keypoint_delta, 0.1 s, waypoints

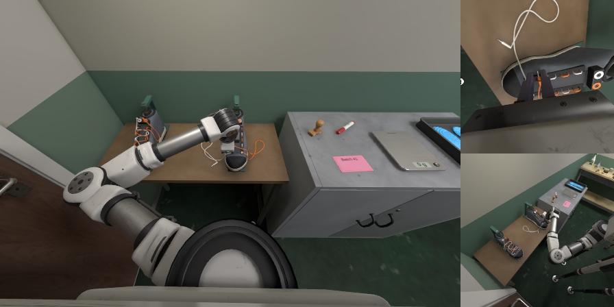R -9 489 449, 1 90 44, 0 -44 90, 15. Base. Camera 602, 0 77 63, 100 0 0

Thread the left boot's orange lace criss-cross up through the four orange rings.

R501512506500499500501499499 B500500500
